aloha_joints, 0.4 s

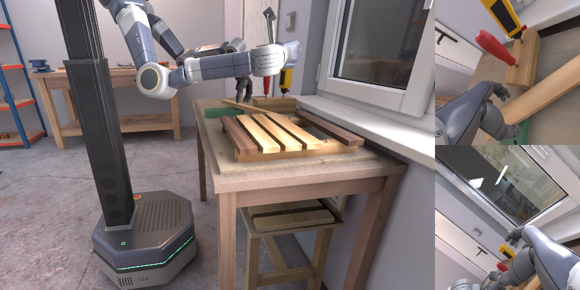R joints 51 38 -29 63 109 -78 2, 564 -261 1062, 0 100 0, 100 0 9, 68, tips 15 6 124, 24 88 125, 6 88 126, -10 40 66, -21 40 59. L joints -16 46 -40 59 -2 -105 87, 520 3 845, -18 0 -98, -69 -71 13, 60, tips 15 -9 124, 24 -84 125, 6 -85 125, -10 -40 66, -21 -39 59. Torso joints 611. Base. Camera 249 -1036 1065, 13 91 -39, 99 -15 -2
[-0.276, 0.806, -0.702, 1.034, -0.034, -1.824, 1.516, 0.63, 0.015, -0.009, 0.124, 0.024, -0.084, 0.125, 0.006, -0.085, 0.125, -0.010, -0.040, 0.066, -0.021, -0.039, 0.059, 0.890, 0.656, -0.512, 1.108, 1.907, -1.354, 0.043, 0.70, 0.015, 0.006, 0.124, 0.024, 0.088, 0.125, 0.006, 0.088, 0.126, -0.010, 0.040, 0.066, -0.021, 0.040, 0.059, 0.611, 0.000, 0.000, 0.000]

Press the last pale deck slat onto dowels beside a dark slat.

[-0.277, 0.809, -0.701, 1.026, -0.034, -1.818, 1.516, 0.62, 0.015, -0.010, 0.125, 0.024, -0.085, 0.125, 0.006, -0.084, 0.126, -0.010, -0.040, 0.066, -0.022, -0.039, 0.060, 0.890, 0.654, -0.513, 1.110, 1.906, -1.352, 0.044, 0.70, 0.015, 0.006, 0.124, 0.024, 0.089, 0.125, 0.006, 0.087, 0.126, -0.010, 0.041, 0.065, -0.021, 0.040, 0.059, 0.611, 0.000, 0.000, 0.000]
